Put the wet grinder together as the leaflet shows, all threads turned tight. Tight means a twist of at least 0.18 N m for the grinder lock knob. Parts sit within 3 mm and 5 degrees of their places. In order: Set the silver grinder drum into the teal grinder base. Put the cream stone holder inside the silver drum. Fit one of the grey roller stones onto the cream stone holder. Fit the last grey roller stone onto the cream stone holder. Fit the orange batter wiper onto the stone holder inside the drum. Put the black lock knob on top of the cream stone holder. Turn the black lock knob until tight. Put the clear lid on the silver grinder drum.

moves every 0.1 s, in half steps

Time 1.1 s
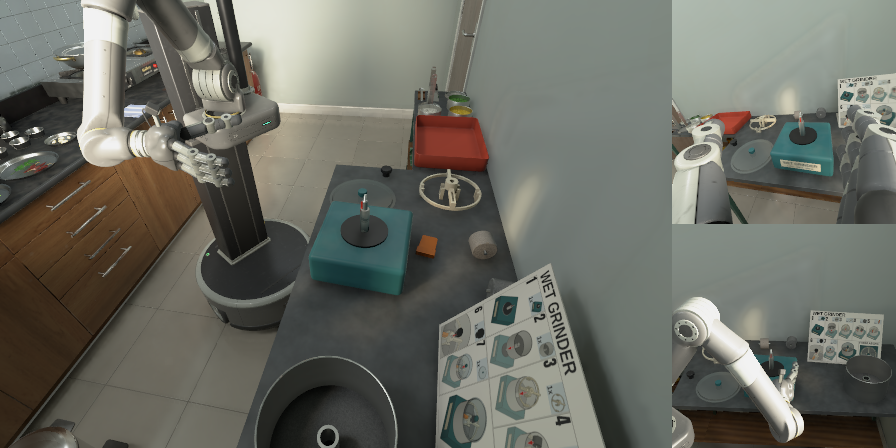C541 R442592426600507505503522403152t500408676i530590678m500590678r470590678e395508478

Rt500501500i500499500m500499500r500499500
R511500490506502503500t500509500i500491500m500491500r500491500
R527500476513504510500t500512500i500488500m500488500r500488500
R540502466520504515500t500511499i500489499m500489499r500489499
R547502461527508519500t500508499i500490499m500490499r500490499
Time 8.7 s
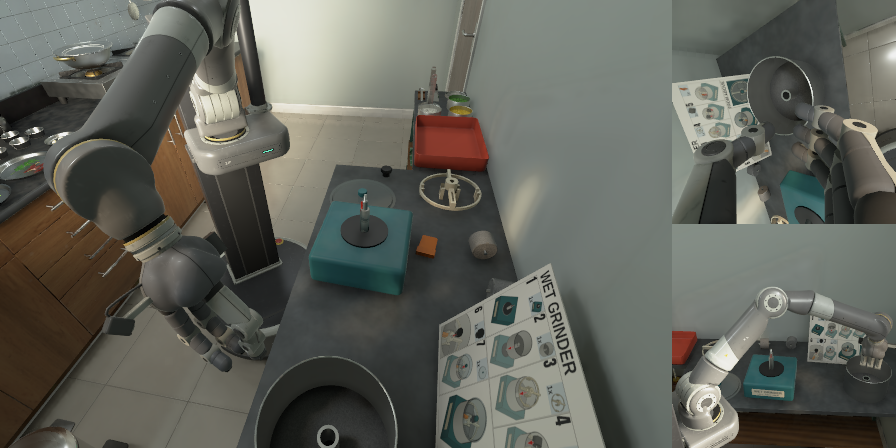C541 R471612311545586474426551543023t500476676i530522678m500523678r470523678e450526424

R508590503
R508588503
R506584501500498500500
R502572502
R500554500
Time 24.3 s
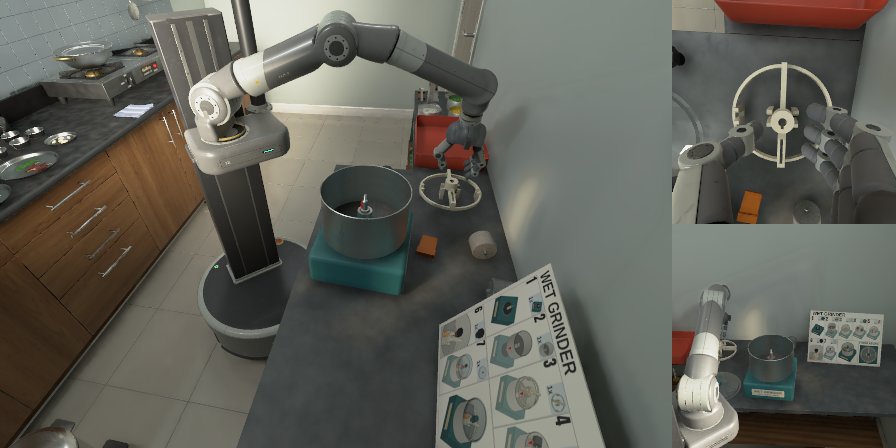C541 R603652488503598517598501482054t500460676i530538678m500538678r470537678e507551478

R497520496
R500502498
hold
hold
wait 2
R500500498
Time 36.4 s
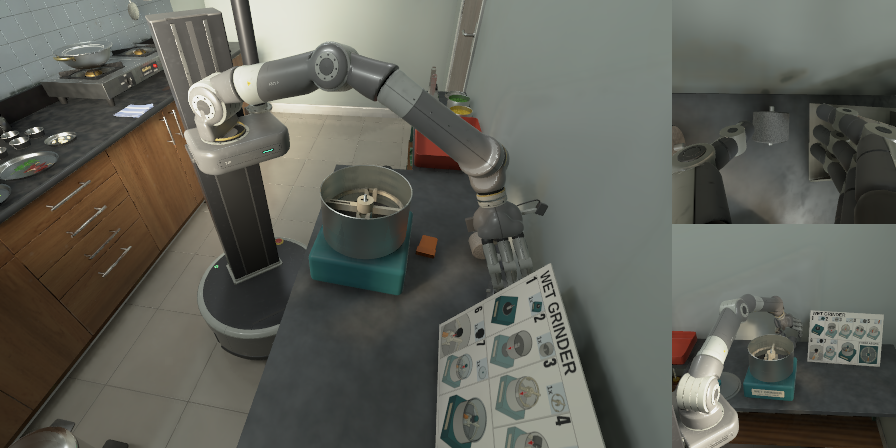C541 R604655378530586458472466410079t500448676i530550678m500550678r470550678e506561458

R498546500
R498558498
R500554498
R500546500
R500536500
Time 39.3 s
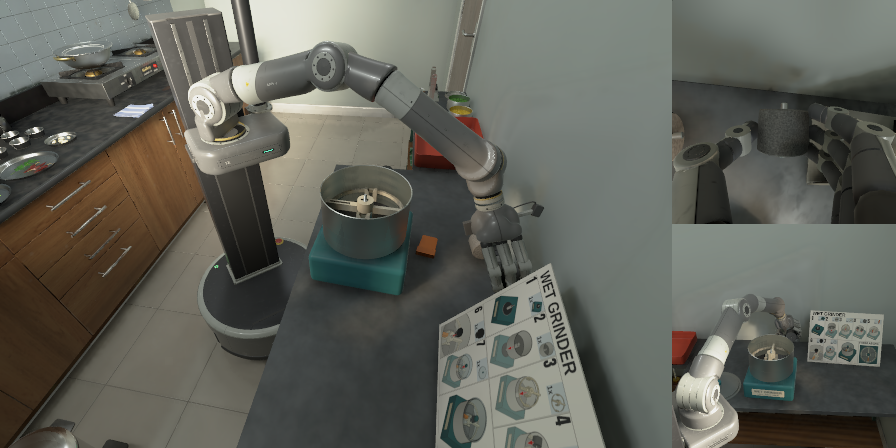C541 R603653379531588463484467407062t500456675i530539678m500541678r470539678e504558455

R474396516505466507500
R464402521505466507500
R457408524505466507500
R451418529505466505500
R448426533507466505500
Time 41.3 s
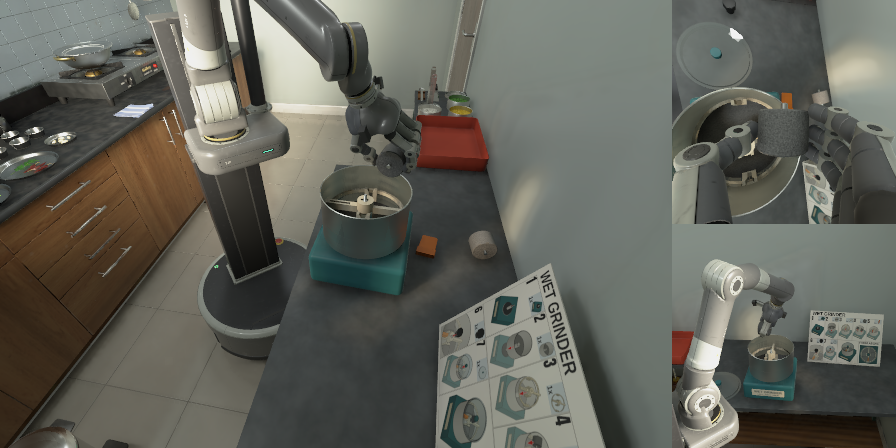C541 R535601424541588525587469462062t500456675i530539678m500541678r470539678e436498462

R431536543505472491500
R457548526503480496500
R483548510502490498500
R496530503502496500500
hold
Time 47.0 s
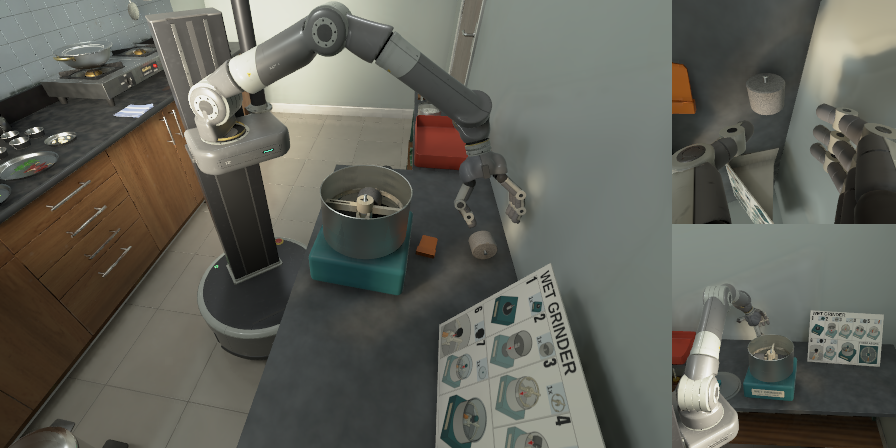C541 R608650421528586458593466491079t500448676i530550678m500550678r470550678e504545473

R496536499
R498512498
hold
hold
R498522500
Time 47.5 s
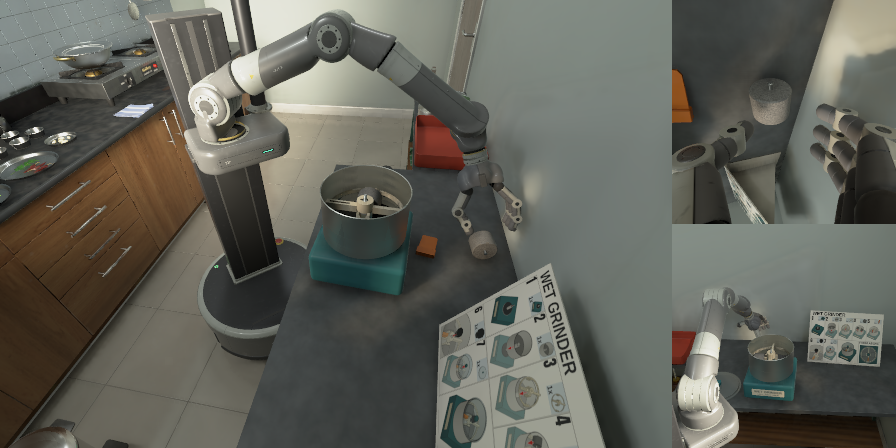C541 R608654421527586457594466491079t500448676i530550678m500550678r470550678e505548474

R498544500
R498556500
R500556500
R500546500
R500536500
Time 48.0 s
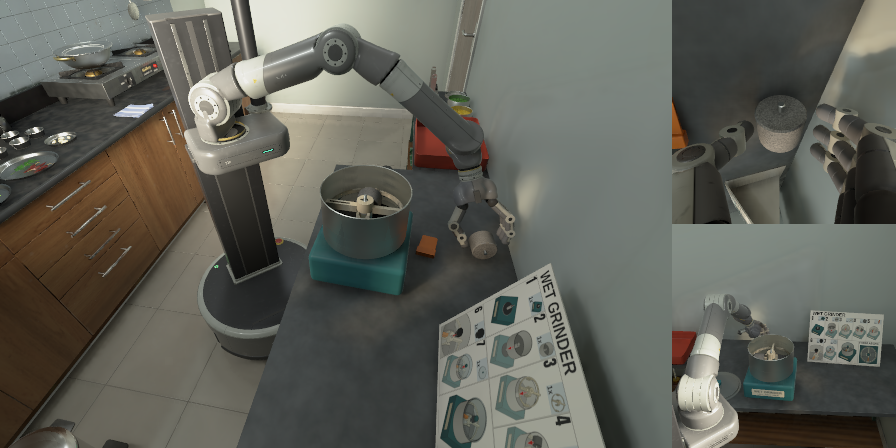C541 R608668421527586457594466491079t500448676i530550678m500550678r470550678e509556474

R498520500
hold
R500498500
Rt500504500i500496500m500496500r500496500
Rt500505500i500495500m500495500r500495500
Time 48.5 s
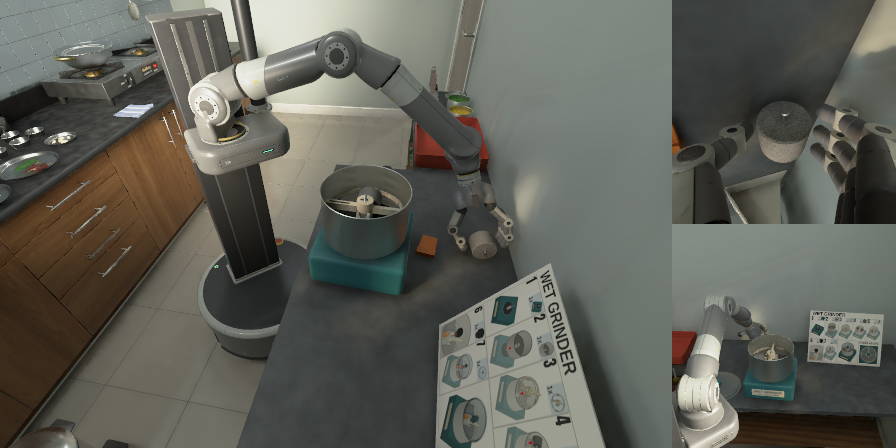C541 R608671421527586457594466491079t500448676i530549678m500550678r470550678e509557474

Rt500505500m500495500
Rt500505500i500495500m500495500r500495500
Rt500505500i500495500m500495500r500495500
Rt500505500i500495500m500495500r500495500
Rt500500501i500495500m500495500r500495500
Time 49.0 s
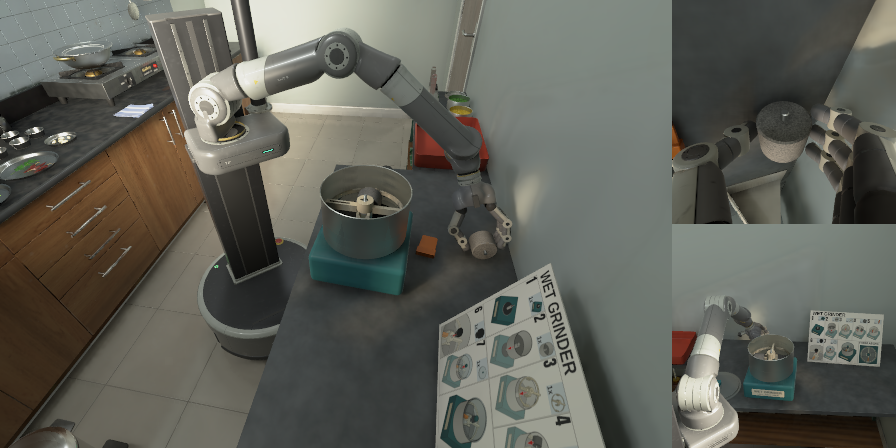C541 R608671421527586457594466491066t500454676i530542678m500543678r470542678e509557474

Rt500499500i500495500m500501500r500495500
Ri500501500m500501500r500495500
Rt500506499i500499500m500497500r500498499
Rt500518497i500493499m500491499r500493499
Rt500528493i500487497m500486497r500488497
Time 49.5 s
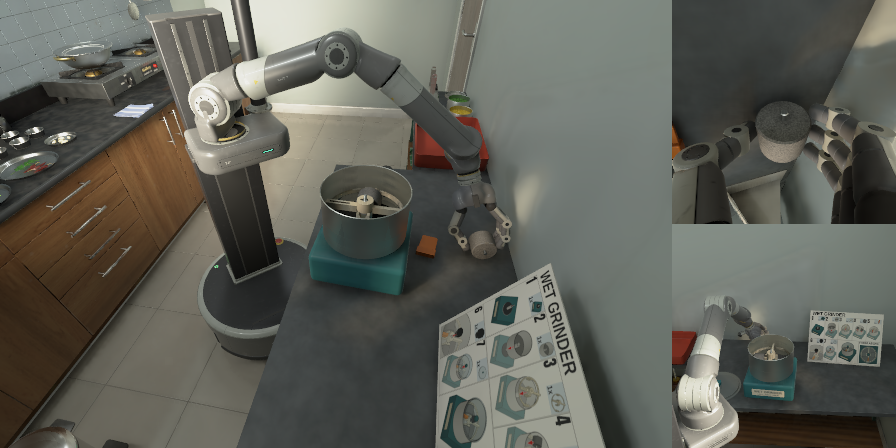C541 R608671421527586457594466491064t500455676i530540678m500542678r470540678e509557474

Rt500529493i500485497m500485497r500485497
Rt500529493i500484497m500483497r500484497
Rr500484497
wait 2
R500468500
R498434500
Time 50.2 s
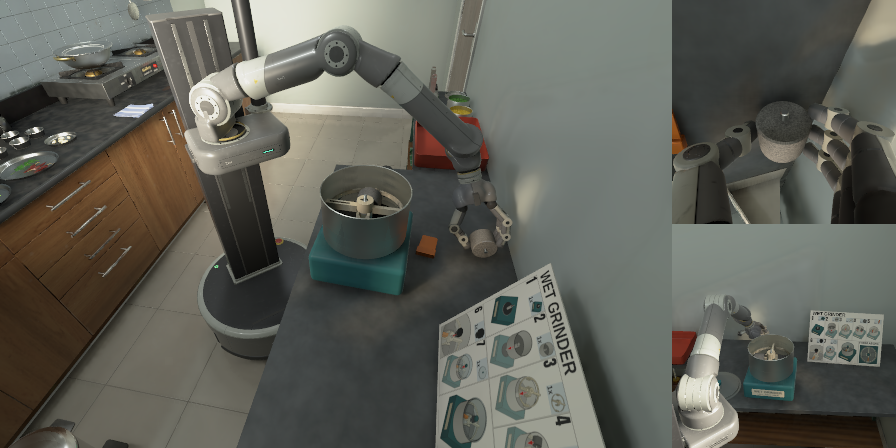C541 R608667421527586457594466491062t500456676i530539678m500541678r470539678e509556474

R496404499500502498500
R488394500
R481394496500504500500
R473398495
R463402493500504500500
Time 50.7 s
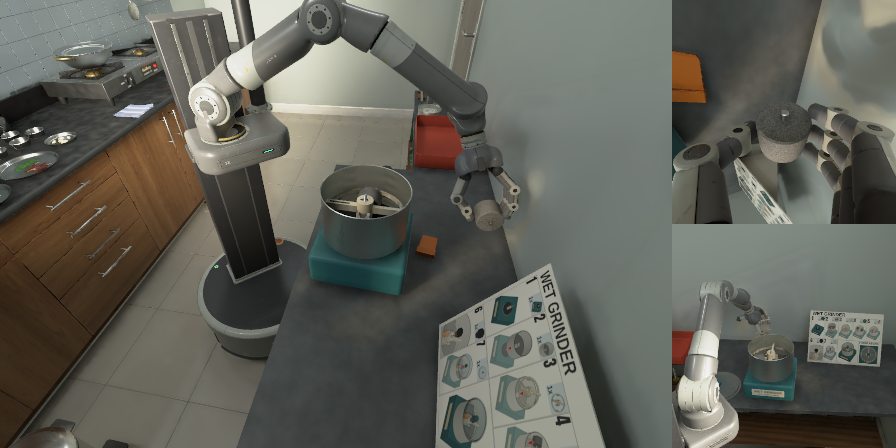C541 R603640420527586456593466489062t500456676i530539678m500541678r470539678e500538475

R453406492
R442414489500504502500
R434420487500504502500
R425430484500504500500
R419436484500506500500
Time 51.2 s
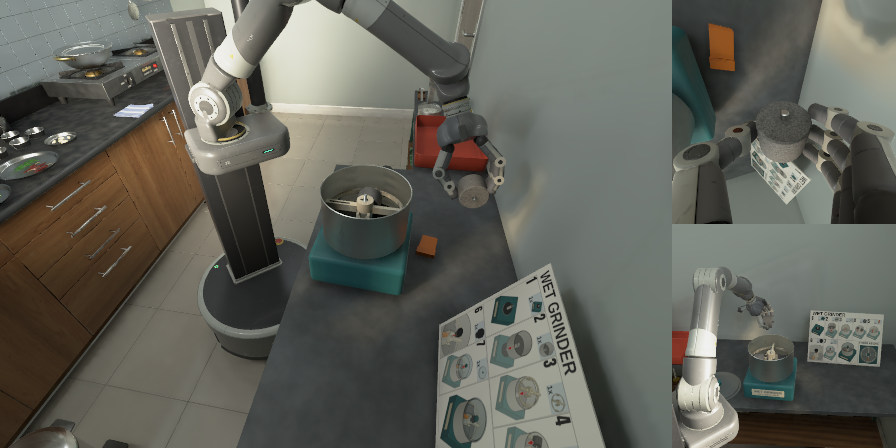C541 R585618417525586455593465486062t500456676i530539678m500541678r470539678e484519476

R413444485
R411450485500504502500
R409456484500506502500
R407462482
R405466480498504502500
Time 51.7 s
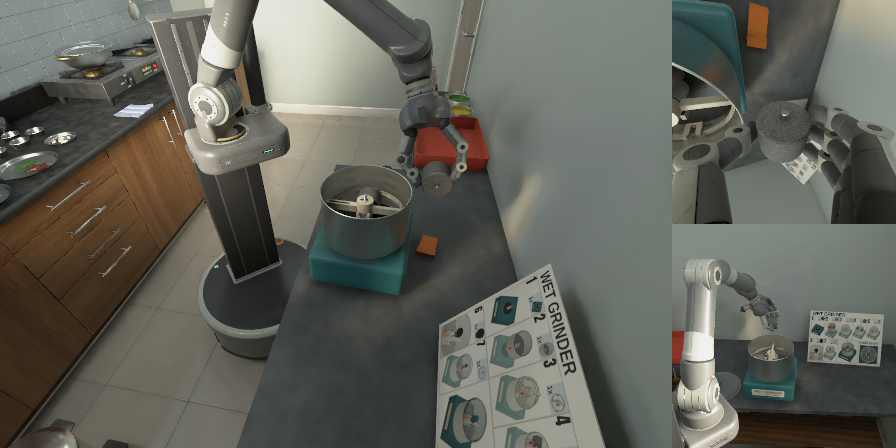C541 R560607412523586454592465483062t500456676i530539678m500541678r470539678e464504478

R403468481498504502500
R403472483500504502500
R401478483500506502500
R401484481
R403492483500504500500
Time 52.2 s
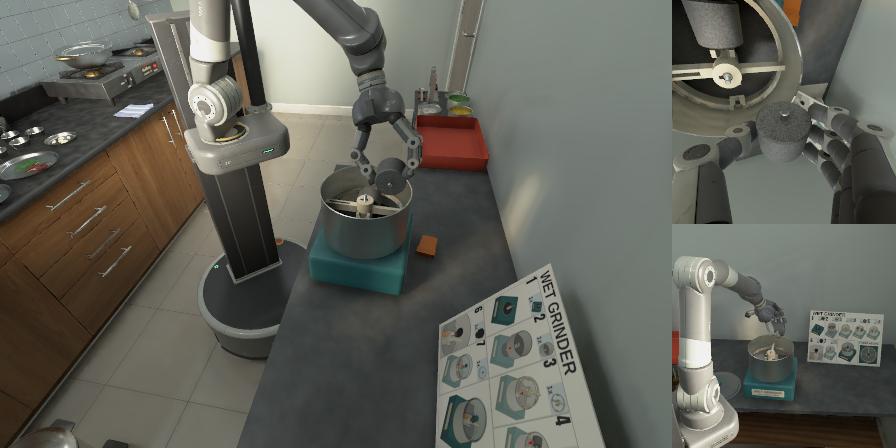C541 R532601407522586453592466480062t500456676i530539678m500541678r470539678e443496481

R411512484
R423532486500504502500
R455546492
R484546498
R498528500
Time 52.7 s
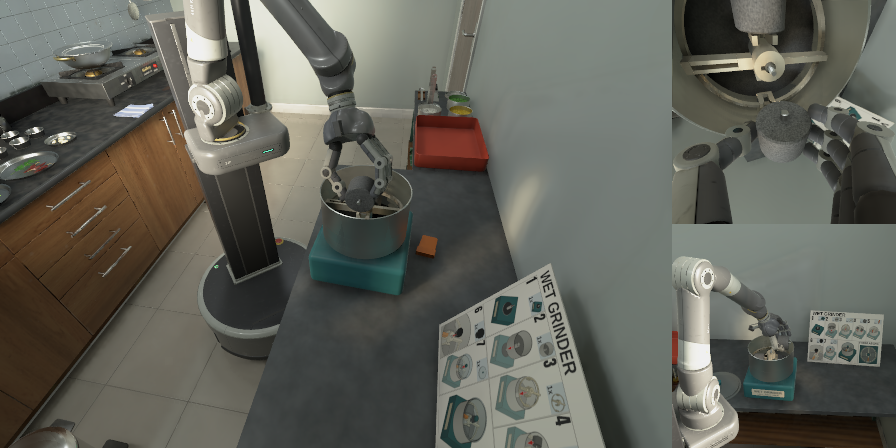C541 R519611405520586453591466478062t500456676i530539678m500541678r470539678e437494482

R500506502
hold
hold
R500528502
R500558502
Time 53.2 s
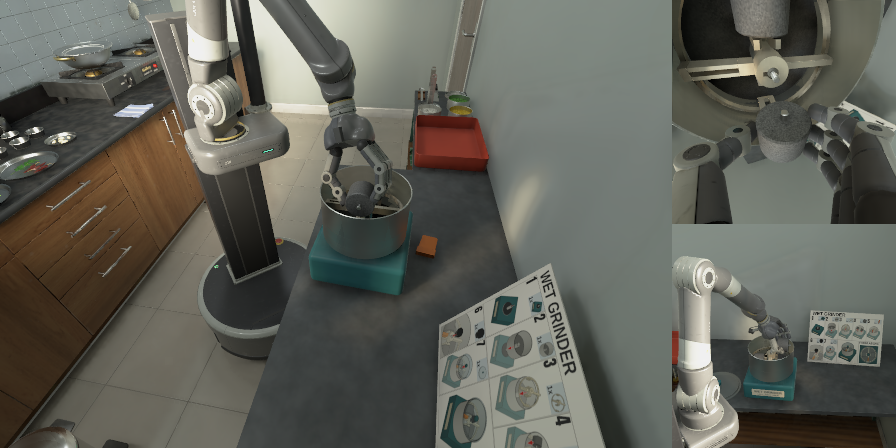C541 R519616405520586453591466478062t500456676i530539678m500541678r470539678e439495481

R500574502
R500572502
R498558502
R496544503
R496532501
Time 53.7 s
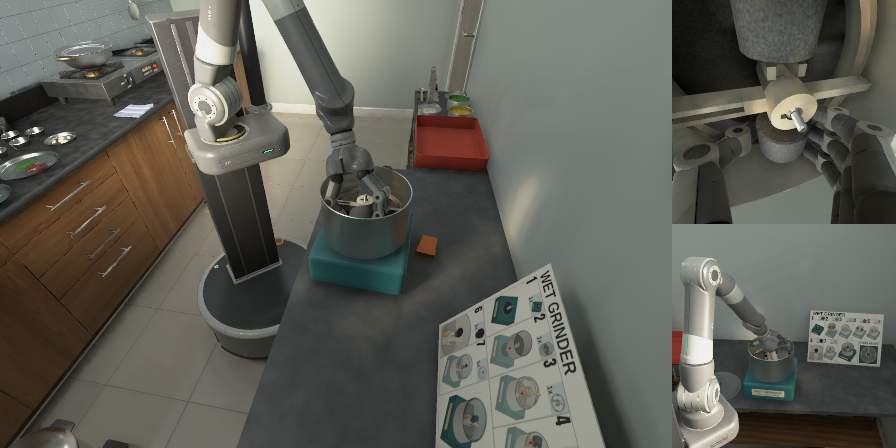C541 R519633405520586453591466478062t500456676i530539678m500541678r470539678e453499478

R498526502e531512506
R498524502e529512508
R498522502e525512507
R498512500e514508502
Re502502500
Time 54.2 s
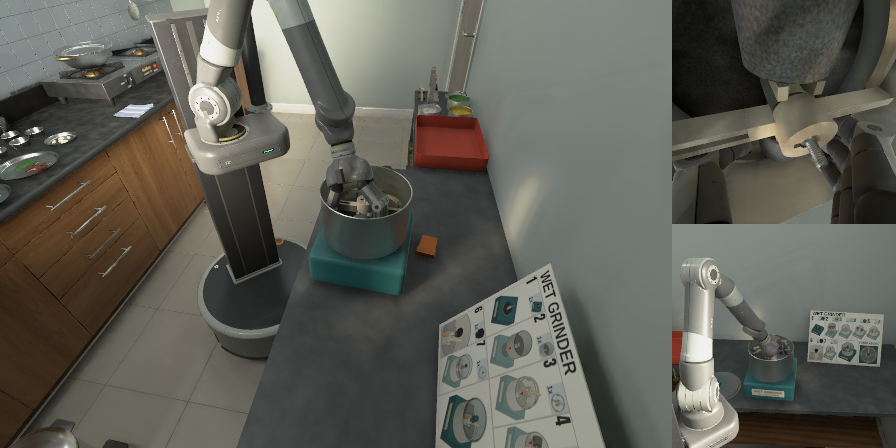C541 R519639405520586453591466478062t500456676i530539678m500541678r470539678e460502480

hold
hold
R500500500t500522495i500489498m500488498r500489498
Rt500508499i500496499m500496499r500496499
R498498502t500499500i500501500m500501500r500501500
Rt500498500i500502500m500502500r500502500
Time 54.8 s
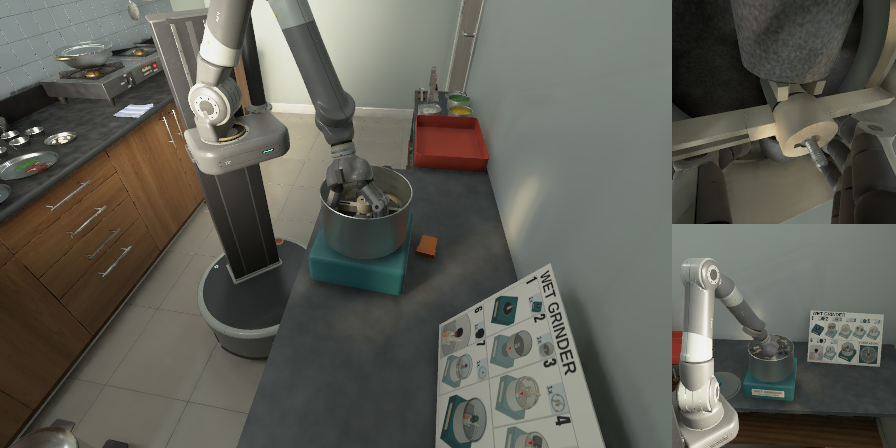C541 R519639405520586453591466478064t500454676i530540678m500542678r470540678e460502480

Rt500497500i500503500m500503500r500503500
R500500500502500500500t500496500i500504500m500504500r500504500
Rt500496500i500507500m500504500r500506500
Rt500498500
R500494500i500503500
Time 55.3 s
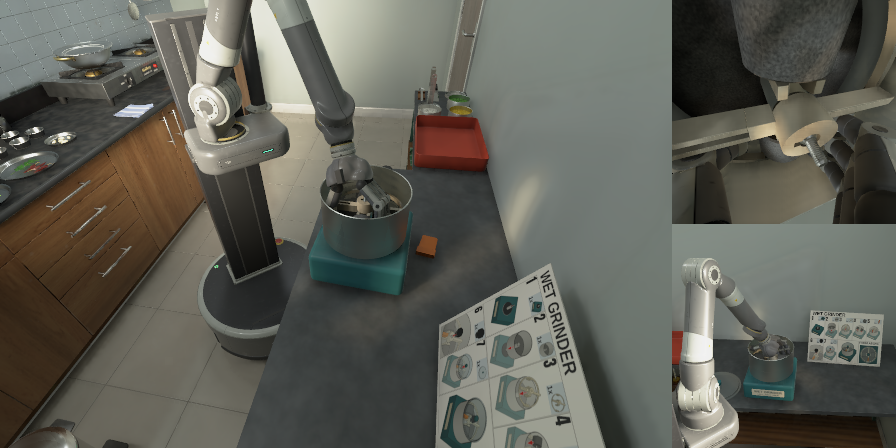C541 R519639405520586453591466477073t500450676i530546678m500546678r470545678e460502479

R500470500t500501500
R500444500
R498424500
R500414500
R500410498
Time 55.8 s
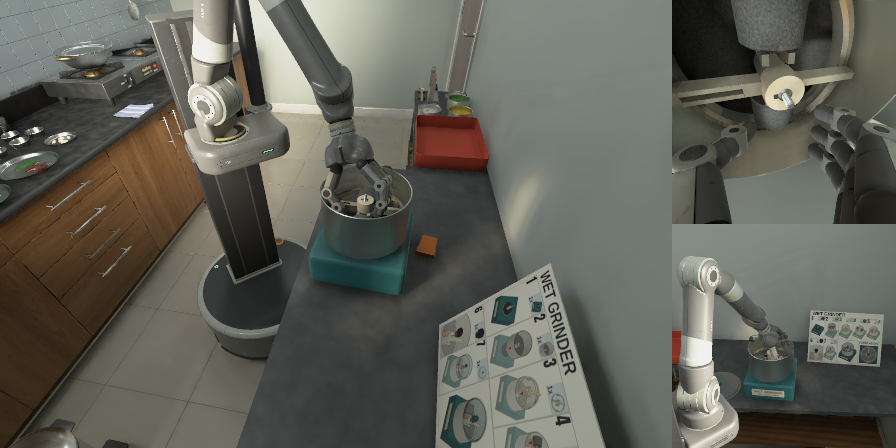C541 R519623405521586453591466478073t500451676i530547678m500547678r470546678e445496479

R500410498500500500500
R500418500
R500432500
R502462500
R502488500
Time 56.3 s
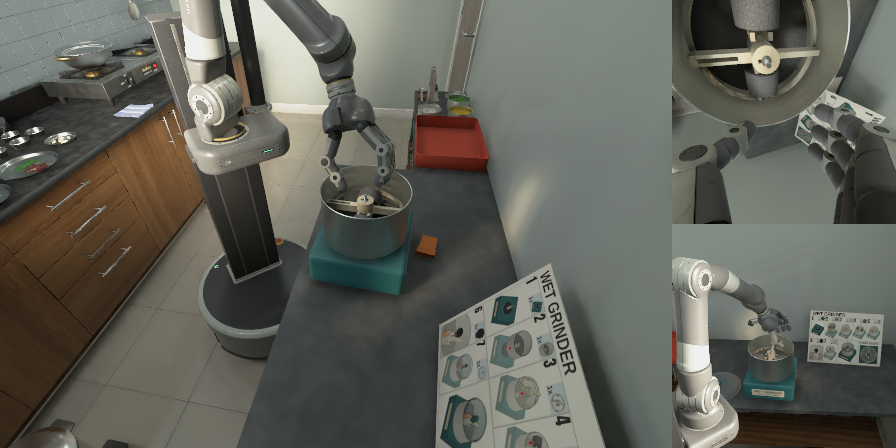C541 R518604405521586453591466478073t500451676i530547678m500547678r470547678e433493483

hold
hold
Ri500501501r500501500
Rt500494502i500512502m500506502r500511501
Rt500479504i500534501m500520503r500532501
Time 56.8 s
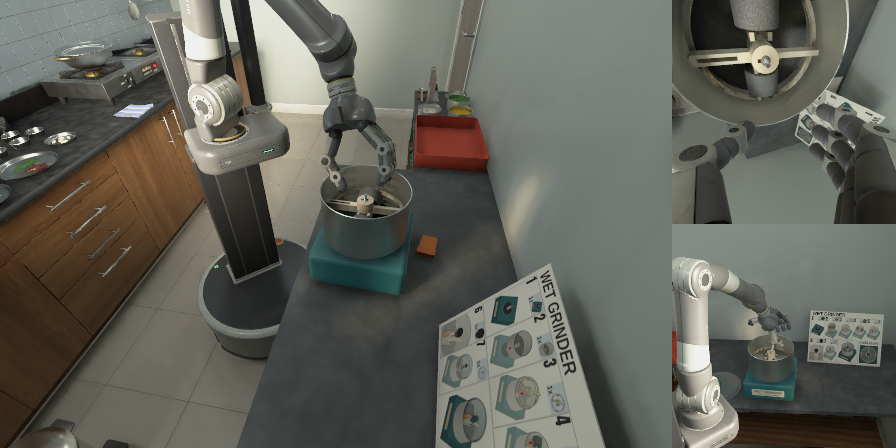C541 R519603405521586453591466478079t500448677i530554679m500550679r470552679e433493483

Rt500465502i500551494m500532502r500553494
Rt500466499i500555484m500532499r500557484
Rt500473496i500541482m500525497r500542482
Rt500487497i500522488m500514497
Rt500493498i500512491r500511492
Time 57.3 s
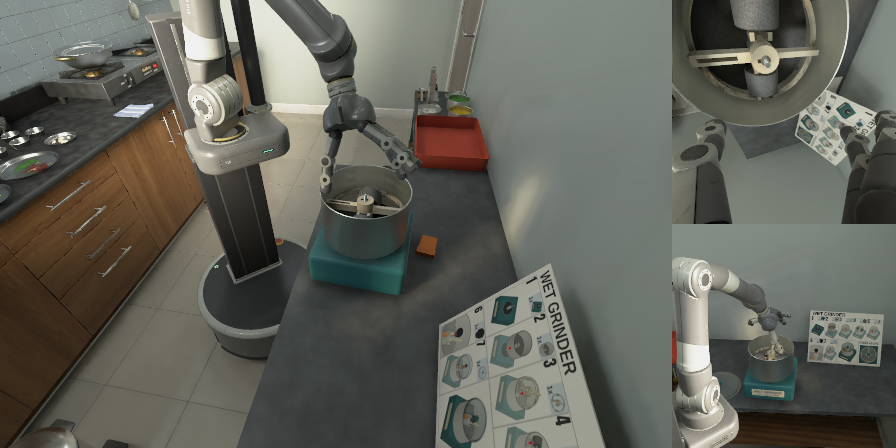C541 R519603405521586453591466478152t500409676i530618663m500589679r470617663e433493483

Ri500508493r500508494
R502496498500498502500t500503500i500506495m500496500r500507495
R518474496501492508500t500512500m500488500
R539456493504484514500
R567472487505478520500t500510499m500490499
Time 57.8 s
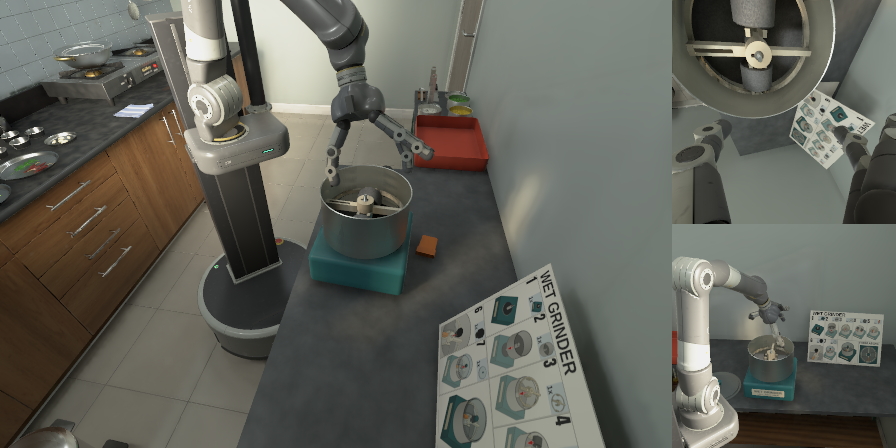C541 R525597404518588456595473485137t500419676i530625657m500578678r470625657e435494482

R588502482507474521500t500508499m500490499
R594524481507472521500t500507500m500489500
R586530483507472521500t500507500m500488500
R579532486507470519500t500507500m500494500e588544462
R575536486508470517500t500507500m500495500
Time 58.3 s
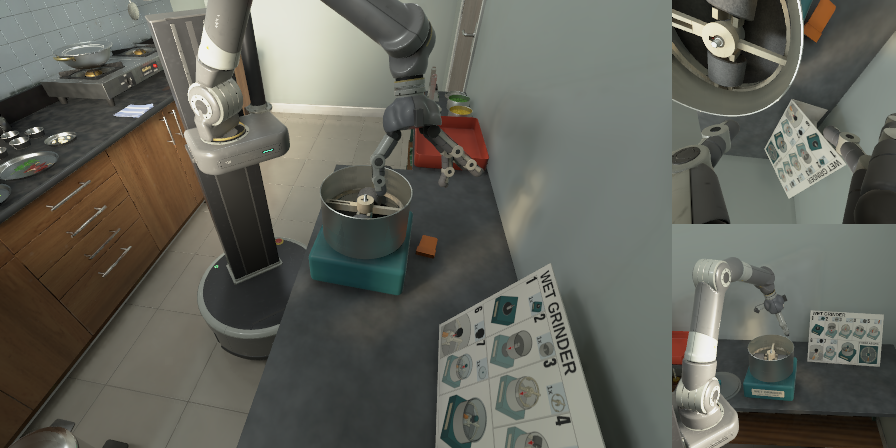C541 R549604400509594467599494511112t500429676i530625657m500564678r470625657e460504471

R573540488508470517500t500507499m500498500
R571540489508470517500t500502501i500498501m500487501r500499501
R567542491510470517500t500499500i500499500m500499500r500499500
R564544496510470515500t500502500i500501499
R561550500512470513500r500501499
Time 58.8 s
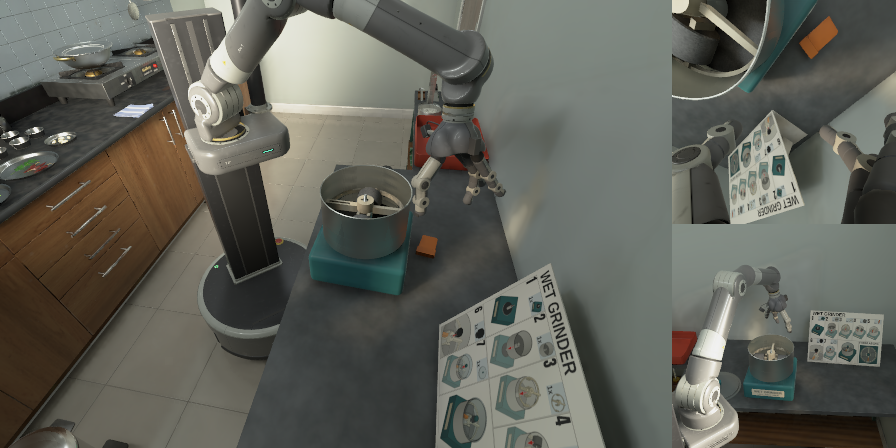C541 R568617398501598479591508540105t500433676i530625657m500560678r470620661e481522458

R556552509512470513500r500505496
R548558514512470513500r500505496
R542562525512468513500m500501500
R527564533514468512500
R514564543513470510500
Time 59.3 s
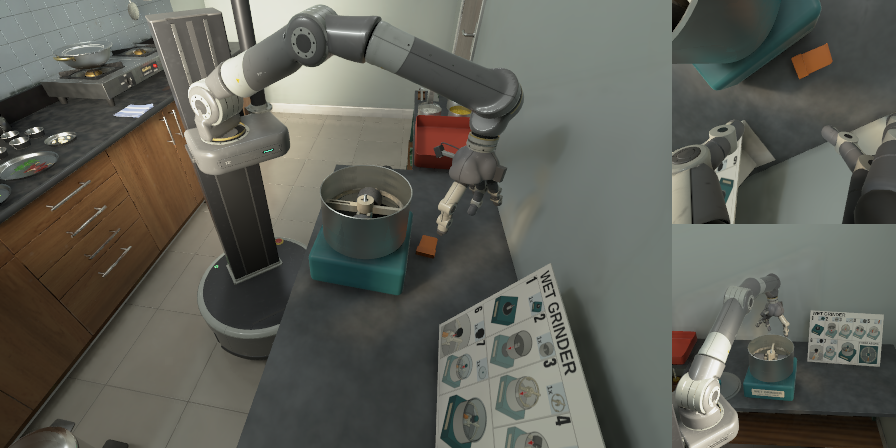C541 R578634405492599490574512566104t500435676i530625656m500562678r470624658e495543452

R498564549513470510500
R487562554515470510500
R481564557517470508500
R477568557517470508500
R479572555517470508500
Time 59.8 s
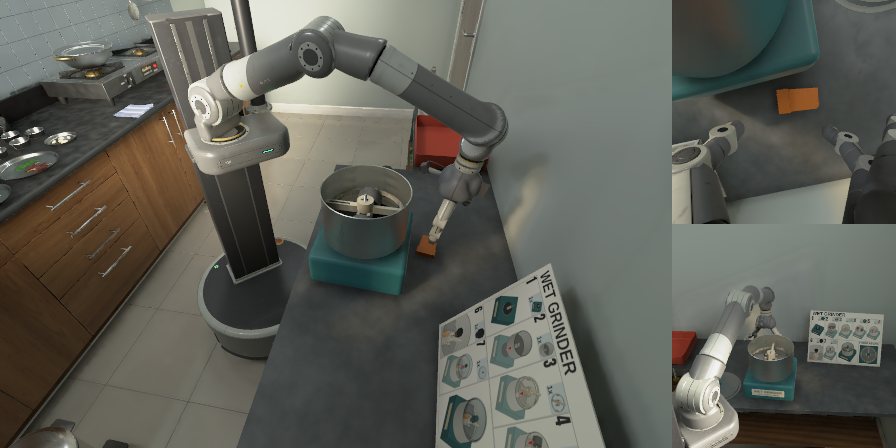C541 R574652420485599502550506587104t500435676i530625656m500562678r470623658e498548451

R481578553517472508500
R487572536513480504500
R494558517506488503500
R499532504
R500510502502500500500
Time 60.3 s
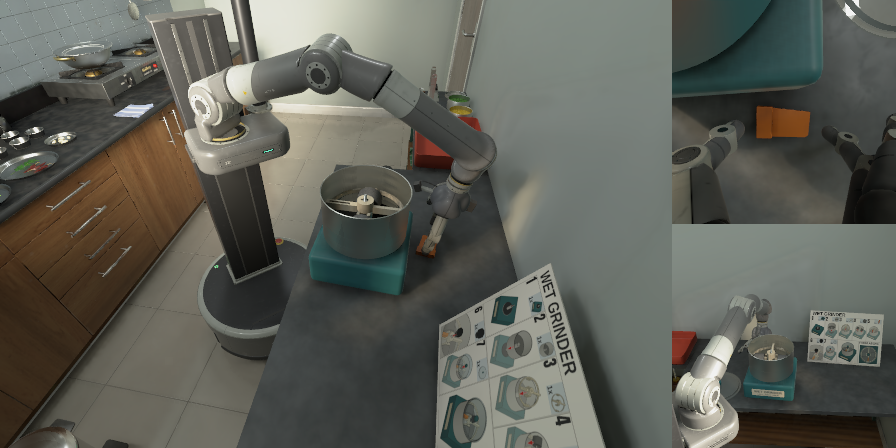C541 R572667427480598507537501593104t500435676i530625656m500562678r470623658e501557450

hold
hold
R498520500
R498540500
R500544498
